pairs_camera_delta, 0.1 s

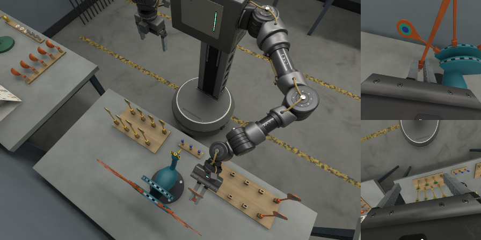R -112 -329 850, 4 44 90, 81 52 -28, 110. L 54 298 762, -47 88 12, -83 -48 28, 13. Base. Camera 1031, -4 -44 -90

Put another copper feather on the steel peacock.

R: position x=+0 y=-1 z=+0 rotation rx=-0.1 ry=+0.0 rz=+0.0 | L: position x=-55 y=-18 z=-25 rotation rx=-0.1 ry=+0.0 rz=+0.0 grip=-5 | base forward=+0 left=+0 turn_left=+0.0
